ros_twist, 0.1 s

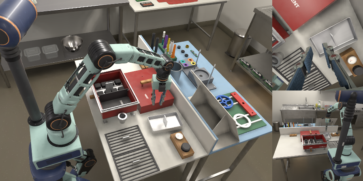R 565 37 983, -1 1 -100, 94 -34 -1, 30. Base. Camera 68 -723 1940, 30 65 -70, 93 -37 6

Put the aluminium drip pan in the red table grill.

twist: {linear: {x: 0.151, y: -0.154, z: -0.103}, angular: {x: 0.01, y: 0.00, z: 0.75}}
gripper: {position: 0.030}
cmd_vel: {linear: {x: 0.000, y: 0.000}, angular: {z: 0.00}}
